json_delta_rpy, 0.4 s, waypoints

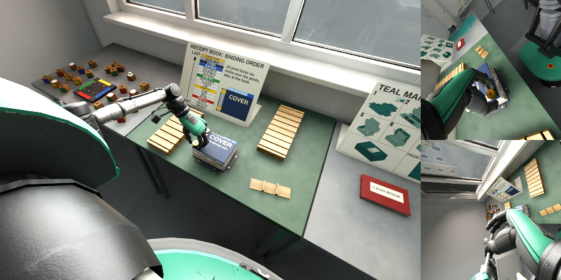R 424 -123 1337, -29 92 26, 70 38 -60, 19, tips 15 30 124, 24 64 125, 6 64 125, -10 40 66, -22 39 59. L 439 348 835, -1 2 -100, -3 100 2, 29, tips 14 -25 124, 24 -68 125, 6 -69 125, -10 -41 61, -22 -40 55. Base. Head 32 50. Camera 72 41 1442, 53 34 -78, 53 -85 -1

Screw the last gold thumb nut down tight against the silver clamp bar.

{"right": {"position": {"x": -0.2, "y": -0.2, "z": 0.0}, "thumb": {"thumb_x": 0.2, "thumb_y": 0.3, "thumb_z": 0.0}, "index": {"index_x": 0.0, "index_y": -0.2, "index_z": 0.0}, "middle": {"middle_x": 0.0, "middle_y": -0.2, "middle_z": 0.0}, "little": {"little_x": 0.3, "little_y": 0.0, "little_z": -0.1}}, "left": {"position": {"x": 0.6, "y": 1.4, "z": 0.6}, "rotation": {"roll": -0.3, "pitch": -0.9, "yaw": 44.5}, "grip": 0.32, "thumb": {"thumb_x": 0.4, "thumb_y": 0.6, "thumb_z": 0.0}, "index": {"index_x": -0.3, "index_y": -1.5, "index_z": 0.8}, "middle": {"middle_x": 0.3, "middle_y": -0.1, "middle_z": 0.2}, "ring": {"ring_x": 0.0, "ring_y": 2.0, "ring_z": 4.0}, "little": {"little_x": 1.0, "little_y": 1.0, "little_z": 4.0}}}
